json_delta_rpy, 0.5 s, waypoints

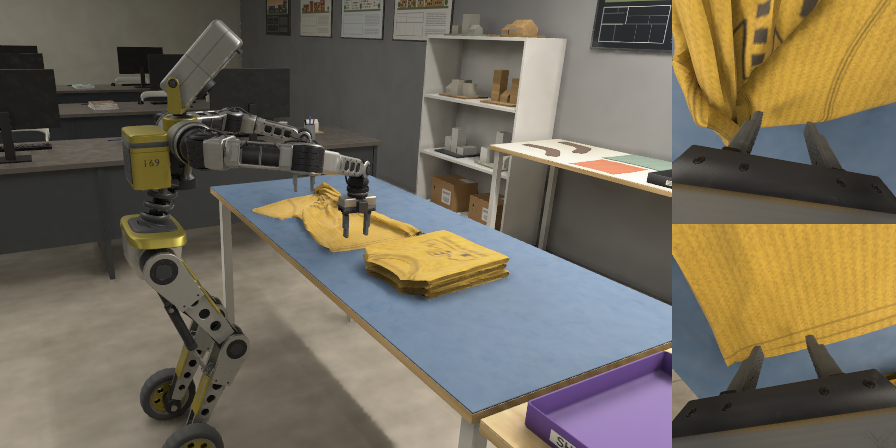R 505 -289 47, -1 0 -100, 100 -7 -1, 59. L 578 258 47, 0 0 -100, -99 17 0, 58. Base. Camera -357 -1731 646, 45 83 -32, 88 -47 3

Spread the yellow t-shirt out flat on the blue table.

{"right": {"position": {"x": 1.2, "y": 3.4, "z": -30.4}, "rotation": {"roll": 0.0, "pitch": -0.2, "yaw": -0.1}}, "left": {"position": {"x": 1.1, "y": -0.9, "z": -31.1}, "rotation": {"roll": -0.2, "pitch": -0.3, "yaw": -1.8}}}
